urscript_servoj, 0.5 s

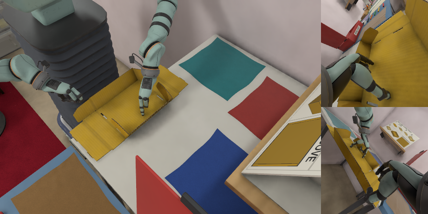R joints 27 68 -79 134 -14 -61 107, 323 -171 67, 33 15 -93, 85 38 37, 26, tips 13 12 91, 13 65 91, 5 37 62. L joints 51 32 -70 85 63 -46 22, 469 23 12, 0 -1 -100, -57 82 -1, 58, tips 13 10 102, 13 -86 104, 5 -37 63. Torso joints 313. Base. Camera 915 -334 780, -42 41 -81, 71 71 -1
servoj([0.4667, 1.1918, -1.3769, 2.3474, -0.2357, -1.0576, 1.8691]) # right
rq_move(172) # right
set_thumb([0.013, 0.012, 0.091]) # right
set_index([0.013, 0.065, 0.091]) # right
set_middle([0.005, 0.037, 0.062]) # right
servoj([0.8911, 0.5653, -1.2176, 1.4803, 1.1001, -0.8009, 0.3868]) # left
rq_move(70) # left
set_thumb([0.013, 0.010, 0.102]) # left
set_index([0.013, -0.086, 0.104]) # left
set_middle([0.005, -0.037, 0.063]) # left
set_torso([0.313])
set_base([0.000, 0.000, 0.0000])

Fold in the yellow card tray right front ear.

servoj([0.4716, 1.1714, -1.3756, 2.3093, -0.2413, -1.0375, 1.8687]) # right
rq_move(170) # right
set_thumb([0.013, 0.012, 0.090]) # right
set_index([0.013, 0.066, 0.092]) # right
set_middle([0.005, 0.037, 0.063]) # right
servoj([0.8873, 0.5569, -1.2255, 1.4610, 1.1017, -0.7961, 0.3752]) # left
rq_move(117) # left
set_thumb([0.013, 0.006, 0.103]) # left
set_index([0.014, -0.074, 0.107]) # left
set_base([0.000, 0.000, -0.0001])
